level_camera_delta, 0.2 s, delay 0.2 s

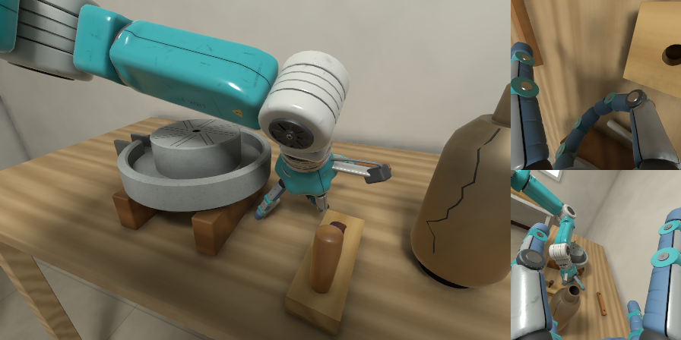R 334 -151 134, -83 11 55, 56 26 79, 126, tips 0 -73 123, 92 0 112, 0 72 123, -92 0 112. L 87 224 348, 20 80 56, 43 44 -79, 0, tips 0 7 111, 87 0 116, 0 -3 111, -90 0 114. Base. Head 28 28. Camera 262, 0 47 88, 100 0 0

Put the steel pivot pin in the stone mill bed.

R500500500t500500500i503500497r497500497 L513500519500500499501t500499499i500500500m500502498r503500502 E499500
